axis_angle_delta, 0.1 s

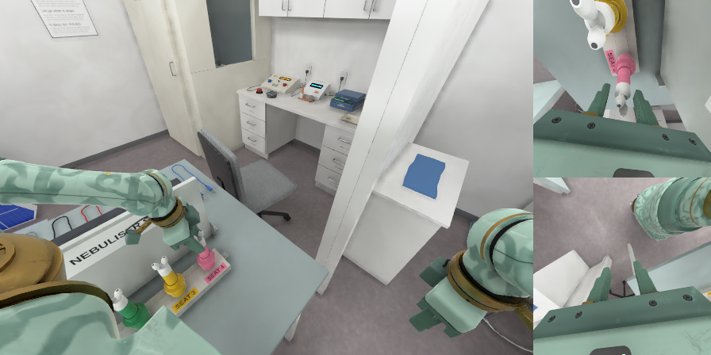R 354 -141 230, 1 0 -100, -87 50 0, 40. L 286 349 162, 21 -17 -96, 63 78 0, 42. Base. Head 30 40. Camera 118 43 634, 66 38 -64, 50 -87 0

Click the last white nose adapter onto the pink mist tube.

right position: 0.0 0.0 0.0
left position: 0.2 -0.2 3.7
base: 0.0 0.0 0.0
